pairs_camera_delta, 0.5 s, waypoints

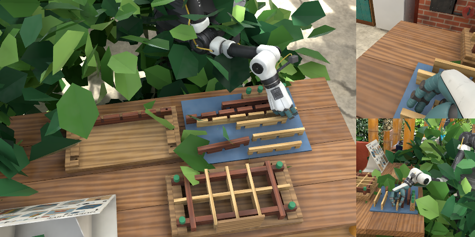R 427 -34 1349, 53 41 75, 13 83 -54, 19, tips 15 30 124, 24 64 126, 7 64 125, -10 41 66, -21 39 60. Base. Camera 1172, -4 -54 -84

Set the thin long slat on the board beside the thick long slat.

position x=+0 y=+0 z=+0 rotation rx=+0.2 ry=+0.3 rz=-0.1 grip=-10 thumb thumb_x=+0 thumb_y=+4 thumb_z=+1 index index_x=+0 index_y=-7 index_z=-1 middle middle_x=+0 middle_y=-6 middle_z=+0 ring ring_x=+0 ring_y=+0 ring_z=+0 little little_x=+0 little_y=-1 little_z=+0 | base forward=+0 left=+0 turn_left=+0.1
